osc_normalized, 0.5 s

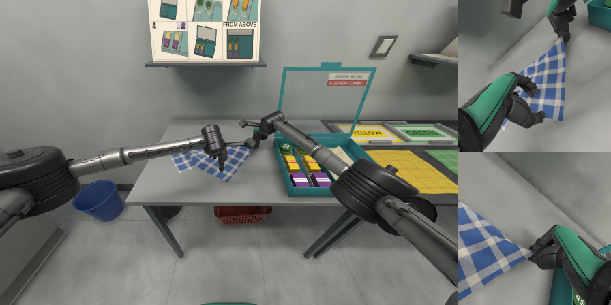R 737 -130 27, 0 3 -100, 100 1 0, 0, tips 14 42 124, 24 49 125, 4 48 125, -10 43 56, -22 42 51. L 579 30 59, 1 1 -100, -100 -2 -1, 40, tips 15 -19 124, 24 -74 125, 6 -75 125, -10 -40 66, -21 -39 60. Base. Head 0 33. Camera 151 0 490, 75 0 -66, 0 -100 0

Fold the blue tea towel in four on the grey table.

[0.000, 0.000, 0.000, 0.000, 0.000, 0.000, 0.99, 0.000, 0.000, 0.000, 0.000, 0.000, 0.000, 0.000, 0.000, 0.000, 0.000, 0.000, 0.000, 0.000, 0.000, 0.000, -0.037, -0.076, -0.207, -0.015, 0.000, 0.001, 0.16, 0.000, 0.000, 0.000, 0.000, 0.000, 0.000, 0.000, 0.000, 0.000, 0.000, 0.000, 0.000, 0.000, 0.000, 0.000, 0.000, 0.000, 0.000, 0.000, 0.000]
